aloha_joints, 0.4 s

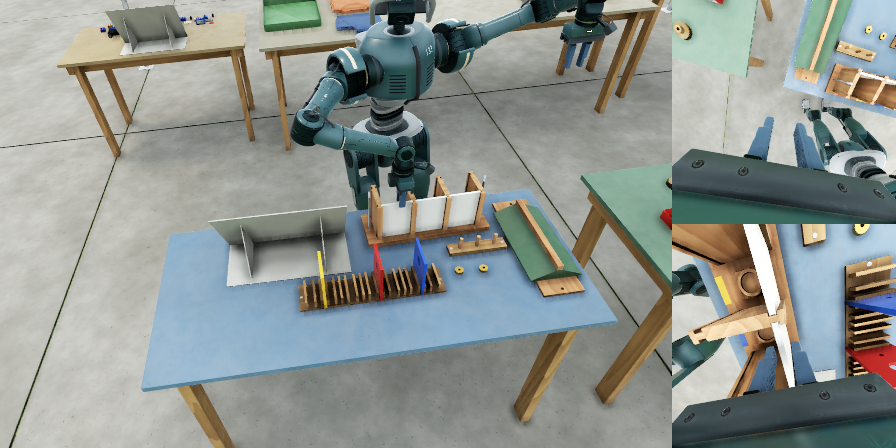R joints 93 50 -113 119 -99 71 -1, 375 -194 179, 0 0 -100, 95 -32 0, 22. L joints 133 59 -104 84 -70 115 9, 432 380 529, 0 0 -100, -30 -95 -1, 30. Torso joints 492. Base. Camera 1333 -864 1203, -66 29 -69, 45 89 -5
[2.316, 1.029, -1.808, 1.468, -1.230, 2.010, 0.163, 0.27, 1.616, 0.870, -1.976, 2.083, -1.729, 1.236, -0.012, 0.20, 0.492, 0.000, 0.000, 0.000]

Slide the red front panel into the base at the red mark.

[2.316, 1.029, -1.808, 1.468, -1.230, 2.010, 0.162, 0.27, 1.683, 0.950, -1.937, 2.027, -1.633, 1.295, -0.457, 0.24, 0.492, 0.000, 0.000, 0.000]
